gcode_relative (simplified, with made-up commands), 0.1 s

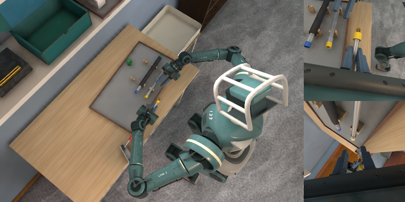R 463 -40 98, 17 84 -52, -67 -29 -69, 31. L 397 100 100, 11 -83 -55, -99 -4 -13, 10. Base. Camera 149 535 1420, 20 -32 -93, -78 -62 5

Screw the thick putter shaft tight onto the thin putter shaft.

T1 G91 G1 X4.3 Y-11.6 Z-3.4 A-1.9 B2.6 C-3.8 S30.9
T2 G91 G1 X0.0 Y0.0 Z0.0 A0.0 B0.0 C0.0 S0.0
